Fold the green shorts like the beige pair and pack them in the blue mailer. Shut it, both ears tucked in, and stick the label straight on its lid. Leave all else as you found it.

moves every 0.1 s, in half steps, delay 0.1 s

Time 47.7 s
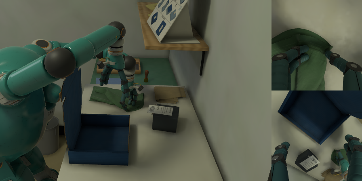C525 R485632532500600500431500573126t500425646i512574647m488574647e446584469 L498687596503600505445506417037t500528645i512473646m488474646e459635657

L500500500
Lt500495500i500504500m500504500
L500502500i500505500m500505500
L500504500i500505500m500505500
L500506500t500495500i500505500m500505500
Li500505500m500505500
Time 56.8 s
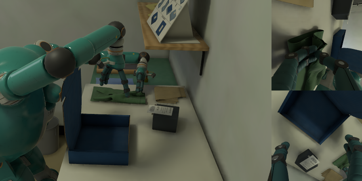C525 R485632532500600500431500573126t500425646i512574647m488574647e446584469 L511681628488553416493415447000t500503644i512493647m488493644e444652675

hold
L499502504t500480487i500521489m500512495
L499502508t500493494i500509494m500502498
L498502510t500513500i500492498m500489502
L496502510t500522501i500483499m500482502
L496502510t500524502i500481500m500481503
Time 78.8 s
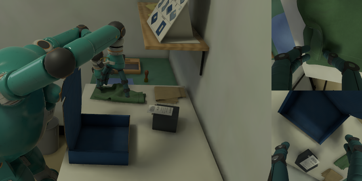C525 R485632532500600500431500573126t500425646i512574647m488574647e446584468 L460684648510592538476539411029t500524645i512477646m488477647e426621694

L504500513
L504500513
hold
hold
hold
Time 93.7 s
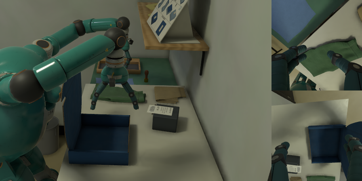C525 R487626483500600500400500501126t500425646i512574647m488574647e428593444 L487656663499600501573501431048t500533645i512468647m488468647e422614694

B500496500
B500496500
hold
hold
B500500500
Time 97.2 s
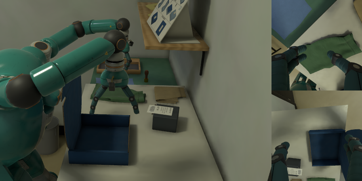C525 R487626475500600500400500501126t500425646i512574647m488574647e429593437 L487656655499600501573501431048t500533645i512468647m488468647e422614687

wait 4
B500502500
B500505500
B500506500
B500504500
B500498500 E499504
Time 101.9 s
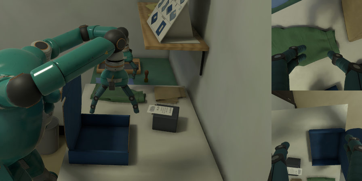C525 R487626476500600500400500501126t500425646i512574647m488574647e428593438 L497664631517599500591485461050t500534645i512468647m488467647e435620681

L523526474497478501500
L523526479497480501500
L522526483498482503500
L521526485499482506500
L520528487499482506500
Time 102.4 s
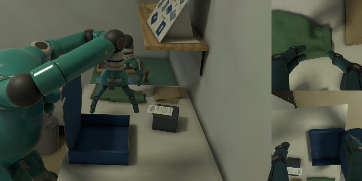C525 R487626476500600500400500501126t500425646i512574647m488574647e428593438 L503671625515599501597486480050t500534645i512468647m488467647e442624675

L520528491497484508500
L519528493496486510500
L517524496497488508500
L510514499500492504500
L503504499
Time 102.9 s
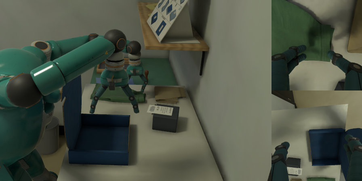C525 R487626476500600500400500501126t500425646i512574647m488574647e428593438 L508678623507600500600493494050t500534645i512468647m488467647e447628670

hold
hold
L500502500499502502500
L499508502500502504500
L496510502500500507500
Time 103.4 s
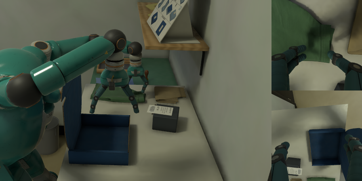C525 R487626476500600500400500501126t500425646i512574647m488574647e428593438 L508678623507600500600493494050t500534645i512468647m488467647e447628669

L496510502500500507500
L499510502499500506500
L499512502499500506500
L499512502500500504500
L500510500501500503500
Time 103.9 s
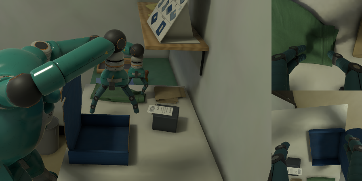C525 R487626476500600500400500501126t500425646i512574647m488574647e428593438 L507681623500600499600500494050t500534645i512468647m488467647e448629668

L500510500
L500512500
L500512500
L500512500
L500512500
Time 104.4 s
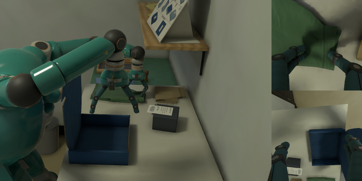C525 R487626476500600500400500501126t500425646i512574647m488574647e428593438 L507684623499600500600501494050t500534645i512468647m488467647e449631668

L500512500
L500510500
L500512500
L499514502
L500500500
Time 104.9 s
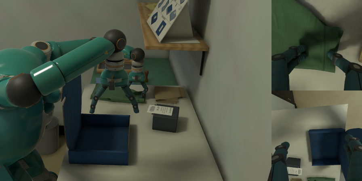C525 R487626476500600500400500501126t500425646i512574647m488574647e428593438 L507687623499600500600501494050t500534645i512467647m488467647e449632668

Li500499500
Lt500500501
hold
hold
hold
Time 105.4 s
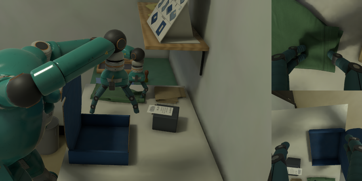C525 R487626476500600500400500501126t500425646i512574647m488574647e429593438 L507686623499600500600501494050t500534646i512467647m488467647e449631668

L499502502t500497500i500503500m500503500
L499504502t500495500i500505500m500505500
Lt500494500
L499506502t500494500i500505500m500505500
L499506502501500503500t500494500i500505500m500505500
Lt500494500i500505500m500505500
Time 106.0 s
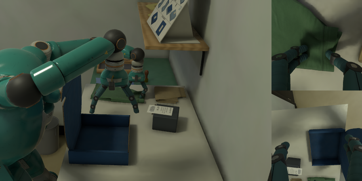C525 R487626476500600500400500501126t500425646i512574647m488574647e428593438 L507686624499600500600501494039t500528646i512472647m488472647e449632668

L498508499t500494500i500505500m500505500
Lt500494500i500505500m500505500
Lt500494500i500505500m500505500
Lt500494500i500505500m500506500
L499506502t500494500i500505500m500506500
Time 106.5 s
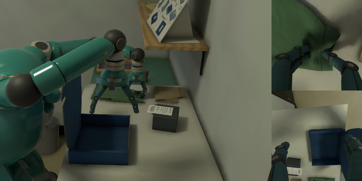C525 R487626476500600500400500501126t500425646i512574647m488574647e428593438 L507686623499600500600501494027t500522646i512477647m488477647e449632668

Lt500495500i500506500m500506500
Lt500495500i500506500m500506500
L499508502t500495500i500506500m500507500
Lt500495500i500506500m500507500
Lt500494500i500507499m500507499
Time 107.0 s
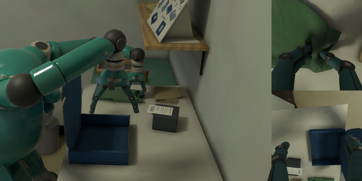C525 R487626476500600500400500501126t500425646i512574647m488574647e428593438 L507686623499600500600501494014t500515646i512484647m488484648e449632668

Lt500500499i500507499m500508499
L499506502t500500499i500507499m500508499
Li500506499m500508499
Li500506500m500508499
L500508500t500499500i500506500m500503499
Lt500499500i500507499
L502506501t500499500i500508499
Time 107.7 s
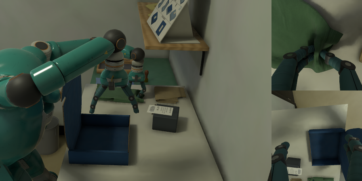C525 R487626476500600500400500501126t500425646i512574647m488574647e428593438 L507686623499600500600501494010t500517646i512491648m488489648e449631668

Lt500495498i500506497m500507497
Lt500485494i500513494m500515494
L500508500t500475488i500520489m500522490
Lt500474486i500521488m500522489
Lt500476487
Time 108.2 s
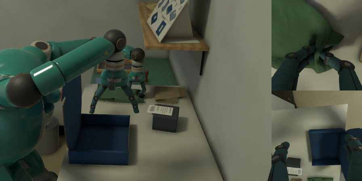C525 R487626476500600500400500501126t500425646i512574647m488574647e428593438 L507686623499600500600501494003t500514645i512494647m488493647e449632668

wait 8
L502508501
hold
hold
hold
hold
L500506500
hold
hold
hold
hold
L499496502500500496500
L496486502500500493500
L494478501499500490500
L494474501500500488500i500519490
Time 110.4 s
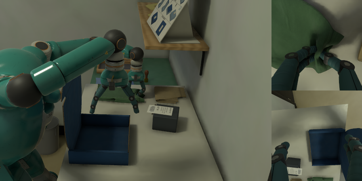C525 R487626476500600500400500501126t500425646i512574647m488574647e429593438 L507685624501600500600499494002t500513644i512495646m488494646e448631669

L492472502500500488500
L490472501500500488500
L487472502500500488500
L485472502500500488500
L480472502500500486500
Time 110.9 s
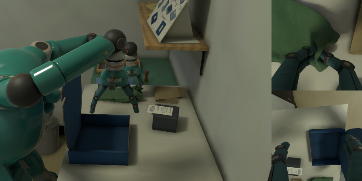C525 R487626476500600500400500501126t500425646i512574647m488574647e428593438 L504677624514599500599486494001t500513644i512495646m488495646e442626675

L476470501500500486500
L471472501501500487500
L471474501501500487500
L468480502500500488500
L468484502499500490500
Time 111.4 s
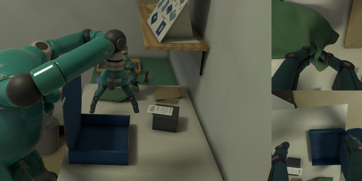C525 R487626476500600500400500501126t500425646i512574647m488574647e428593438 L497669624527596501596473494001t500513644i512495646m488495646e434622682

L470486503499500490500
L470488503501500491500
L471490501500500493500
L471490501500500493500
L471494501500500493500
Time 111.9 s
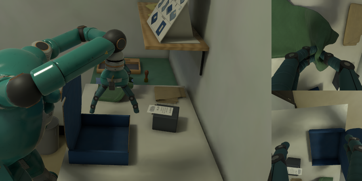C525 R487626476500600500400500501126t500425646i512574647m488574647e428593438 L489665625536593501593465494001t500513644i512495646m488495646e427619686

L473496502500500496500
L475496503500500496500
L476498501500500496500
L485500502
hold
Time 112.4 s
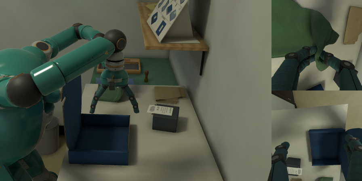C525 R487626476500600500400500501126t500425646i512574647m488574647e428593438 L482664625540592501591460494001t500513644i512495646m488495646e421617689

L500500500
hold
hold
L491500499
L481500500499500502500
L478502501500500504500
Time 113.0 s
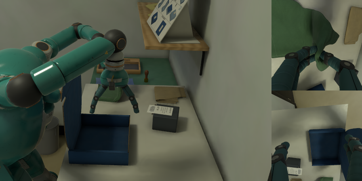C525 R487626476500600500400500501126t500425646i512574647m488574647e428593438 L481665625540592501591460493001t500513644i512495646m488495646e421617689

L478504501
L476506501500498504500
L476506501500498507500
L474508500500500507500
L474510500500500507500
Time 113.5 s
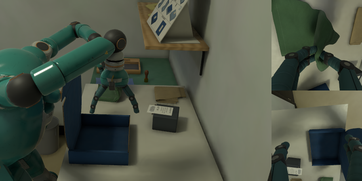C525 R487626476500600500400500501126t500425646i512574647m488574647e428593438 L473666625535594501593465494001t500513644i512495646m488495646e418615690

L475512503499500509500
L475514503500500512500
L475518503499500513500e496496500
L477524502499500513500e498500499
L480524502500500512500e500504500
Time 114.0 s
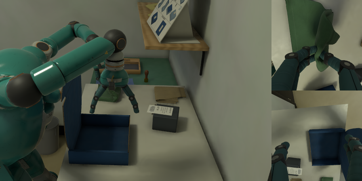C525 R487626476500600500400500501126t500425646i512574647m488574647e429593438 L466670626525597501597475495001t500513644i512495646m488495646e416615691

L480522502500500512500e500504500
L485522502501500510500
L487526502499500509500
L490522501500500507500
L491520499500500504500
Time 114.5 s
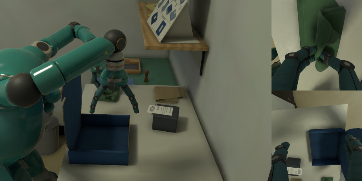C525 R487626476500600500400500501126t500425646i512574647m488574647e428592438 L461677627516599500599484495001t500513644i512495646m488495646e416617691

L493520500500500504500
L494518501500500504500
L496512500
L498504499
hold
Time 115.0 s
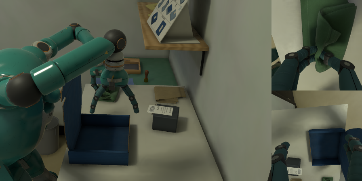C525 R487626476500600500400500501126t500425646i512574647m488574647e428592438 L460681627513599500599487495001t500513644i512495646m488495646e417619691

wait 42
Lt500481490i500514492m500514492
Lt500496497i500498498m500498498
Lt500512501i500481501m500481501
Lt500517501i500478501m500478501
Lt500519502i500476501m500476501
Lt500510501i500488500m500488500
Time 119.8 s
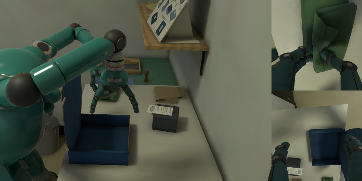C525 R487626476500600500400500501126t500425646i512574647m488574647e428592438 L460681627513599500599487495029t500524645i512478647m488478646e417619691

Li500495500m500496500
hold
L498500499t500499500i500501500
L497500501
L497498501
hold
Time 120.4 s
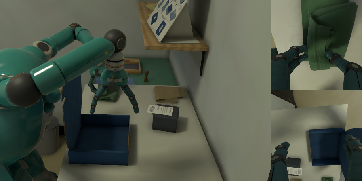C525 R487626476500600500400500501126t500425646i512574647m488574647e428592438 L459681627513599500599487495043t500530646i512471647m488471646e416618692

hold
L498500499
L497500501
L497498501
hold
